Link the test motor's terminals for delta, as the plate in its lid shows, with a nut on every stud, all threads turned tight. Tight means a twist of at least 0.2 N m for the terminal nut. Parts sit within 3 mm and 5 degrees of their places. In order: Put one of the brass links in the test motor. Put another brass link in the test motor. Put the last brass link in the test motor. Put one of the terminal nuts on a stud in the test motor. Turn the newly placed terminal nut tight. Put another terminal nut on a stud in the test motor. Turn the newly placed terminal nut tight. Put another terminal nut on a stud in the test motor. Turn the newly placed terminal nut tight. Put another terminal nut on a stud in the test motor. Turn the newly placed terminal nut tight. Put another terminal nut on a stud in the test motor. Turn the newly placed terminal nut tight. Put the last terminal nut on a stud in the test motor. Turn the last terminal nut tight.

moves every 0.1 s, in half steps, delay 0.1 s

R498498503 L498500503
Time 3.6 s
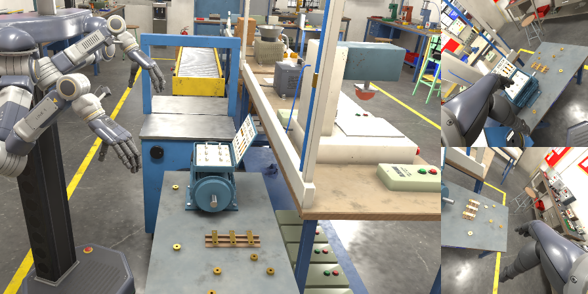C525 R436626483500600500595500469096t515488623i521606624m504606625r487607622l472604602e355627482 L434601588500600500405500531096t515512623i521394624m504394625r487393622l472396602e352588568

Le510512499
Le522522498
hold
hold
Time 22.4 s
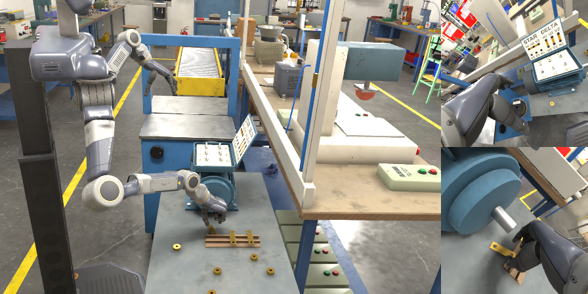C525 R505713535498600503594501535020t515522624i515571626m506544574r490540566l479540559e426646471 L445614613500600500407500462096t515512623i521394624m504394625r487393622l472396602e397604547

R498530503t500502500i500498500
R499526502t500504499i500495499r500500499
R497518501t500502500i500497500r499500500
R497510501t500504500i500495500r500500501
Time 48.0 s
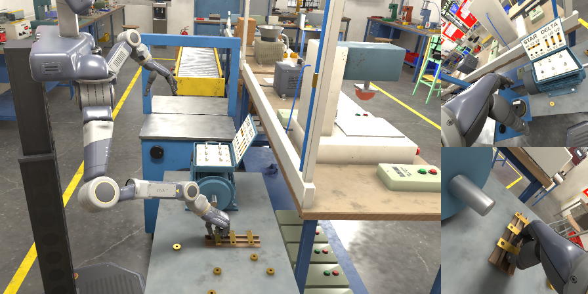C525 R510718522502600501599497513008t515530624i516561625m506544572r490540564l479539557e423646471 L445614613500600500407500462096t515512623i521394624m504394625r487393622l472396602e397604547

R497496501
R497492501
R497486501m500500499r500501499l500500499
R497482501
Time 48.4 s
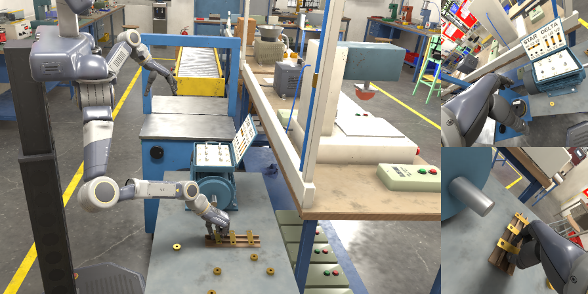C525 R510717522502600501599497513008t515530624i516561626m507544569r490541562l479540556e423646471 L445614613500600500407500462096t515512623i521394624m504394625r487393622l472396602e397604547

R497476501
R497468501
R497464501e506486485
R497466501e506486485
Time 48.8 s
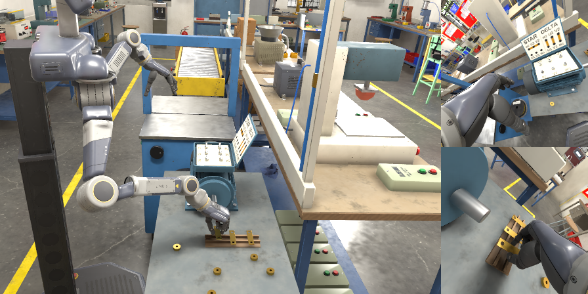C525 R509712522503600501599497513008t515530624i516561626m507544569r490541561l478540555e423645469 L445614613500600500407500462096t515512623i521394624m504394625r487393622l472396602e397604547

R497478501e504492493
R497490501e502496497
hold
hold
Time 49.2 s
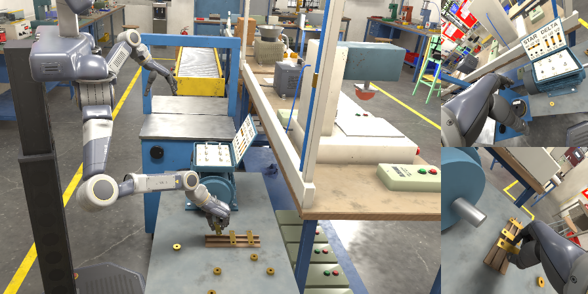C525 R509708522503600501599497513008t515530624i516561626m507544569r490541561l478540555e423643467 L445614613500600500407500462096t515512623i521394624m504394625r487393622l472396602e397604547

R493472508500488500500
R489440515500476500500
R489418524498466499500
R488410534500458500500e551414453
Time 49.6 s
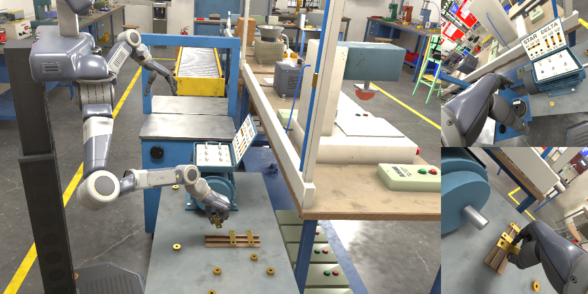C525 R508700524502600501597497525008t515530624i516561626m507544569r490541561l478540555e426638463 L445614613500600500407500462096t515512623i521394624m504394625r487393622l472396602e397604547

R487406543500454500500e562402459
R491406550500454500500
R492410555502452501500t501505499
R493412558502450501500
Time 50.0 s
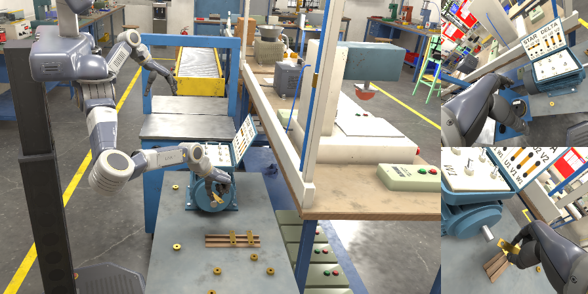C525 R506680534502600501582497557008t515530624i516561626m507544569r490541561l478540555e438619455 L445614613500600500407500462096t515512623i521394624m504394625r487393622l472396602e397604547

R494414561500450500500
R494418565500450500500
R491422570502450501500
R490428575502448501500
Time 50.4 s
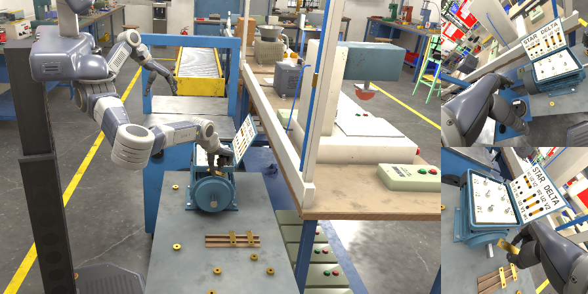C525 R506662547502600502555498583008t515530624i516561626m507544569r490541561l478540555e452601457 L445614613500600500407500462096t515512623i521394624m504394625r487393622l472396602e397604547

R488440583502446501500
R487456589502446501500e564498561
R486482584500450500500
R488506571500458500500
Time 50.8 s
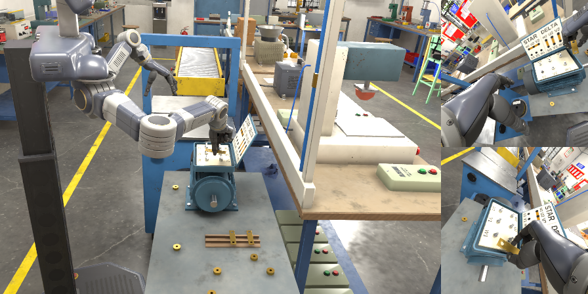C525 R504650566500600503518497598008t515530624i516561626m507544569r490541561l478540555e465597467 L445614613500600500407500462096t515512623i521394624m504394625r487393622l472396602e397604547

R491522550500468500500
R494526531500476500500
R496526516503486499500
R497522505501494498500
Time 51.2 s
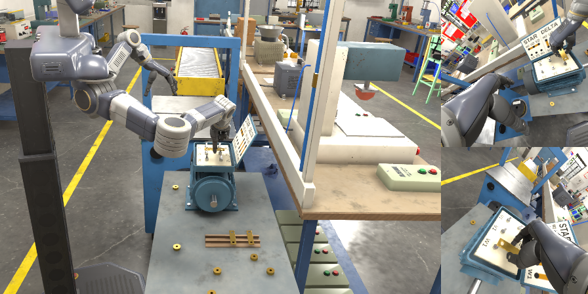C525 R503656576499600503495497600008t515530624i516561626m507544569r490541561l478540555e473604479 L445614613500600500407500462096t515512623i521394624m504394625r487393622l472396602e397604547

R497512501
R497502501500500500500
hold
R497498501
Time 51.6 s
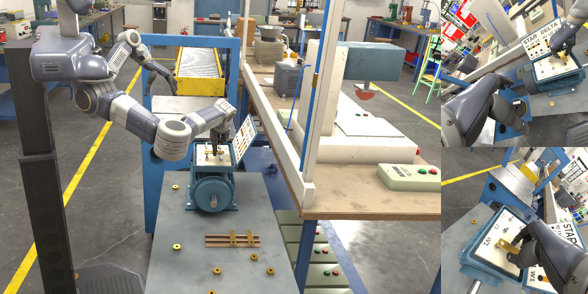C525 R503658576499600503494497600008t515530624i516561626m507544569r490541561l478540555e473605479 L445614613500600500407500462096t515512623i521394624m504394625r487393622l472396602e397604547

R497500501
R496502503e503498504
R497506505e504494505
R497508505e503500506
R498508503
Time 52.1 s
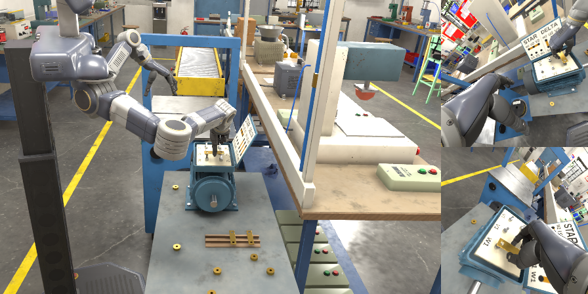C525 R503658576499600503494497600008t515530624i516561626m507544569r490541561l478540555e473604480 L445614613500600500407500462096t515512623i521394624m504394625r487393622l472396602e397604547

R497508501
R498508499
R498508499
R497510501
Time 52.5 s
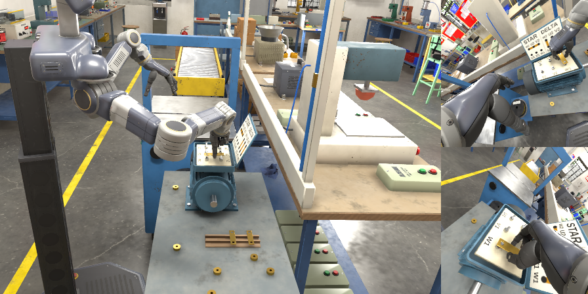C525 R503661576499600503494497600008t515530624i516561626m507544569r490541561l478540555e473606480 L445614613500600500407500462096t515512623i521394624m504394625r487393622l472396602e397604547

R496512503
R496510503
R497508501
R497506501t501504499i500497499
